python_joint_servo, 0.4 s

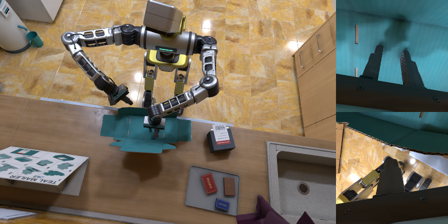R joints 102 70 -106 121 -64 54 9, 379 -162 46, 7 61 -79, 54 -68 -49, 0. L joints 105 6 -112 74 -76 72 65, 512 0 16, 11 0 -99, 2 -100 0, 30. Torso joints 370. Base. Camera 836 63 1120, -37 0 -93, -14 99 5
right.servo_j([1.774, 1.228, -1.849, 2.112, -1.118, 0.935, 0.152])
right.gripper.move(0.000)
left.servo_j([1.825, 0.110, -1.963, 1.285, -1.318, 1.260, 1.132])
left.gripper.move(0.030)
torso.move(0.370)
base.move(0.000, 0.000, 0.000)

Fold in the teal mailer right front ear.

right.servo_j([1.794, 1.265, -1.874, 2.011, -1.045, 1.079, 0.487])
left.servo_j([1.816, 0.109, -1.965, 1.285, -1.317, 1.255, 1.130])
